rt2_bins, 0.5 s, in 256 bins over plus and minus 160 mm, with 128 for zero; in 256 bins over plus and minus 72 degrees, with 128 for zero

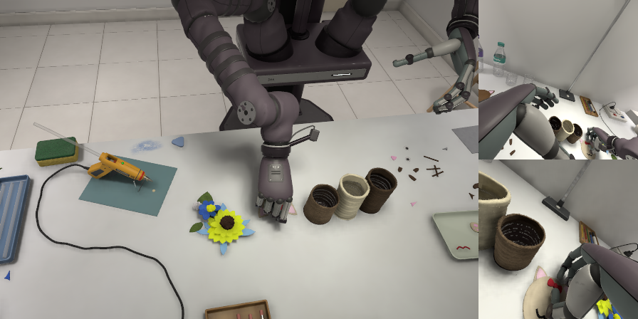R 712 -265 5, 1 -1 -100, 99 -12 1, 8, tips 16 25 121, 17 59 122, 6 35 79, -9 32 70, -22 32 63. L 607 37 278, 18 -84 -51, -96 -25 8, 114, tips 15 24 137, 21 -109 141, 4 -109 141, -13 -110 136, -28 -111 118. Camera 1128 -465 722, -62 15 -77, 17 98 5

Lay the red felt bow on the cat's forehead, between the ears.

0 124 127 150 133 126 115 216 128 122 128 127 136 128 128 128 128 128 128 128 128 128 128 128 128 128 128 128 128 0 128 128 128 128 128 128 128 128 128 128 128 128 128 128 128
